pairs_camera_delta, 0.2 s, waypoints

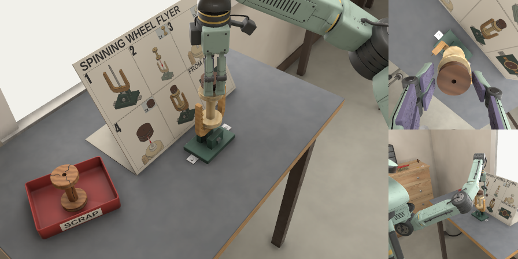R 39 -113 873, 1 70 72, -12 -71 69, 58. Base. Camera 763, -1 -70 -72

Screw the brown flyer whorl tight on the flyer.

position x=+0 y=+0 z=+0 rotation rx=-0.3 ry=-19.9 rz=-20.4 | base forward=+0 left=+0 turn_left=+0.0
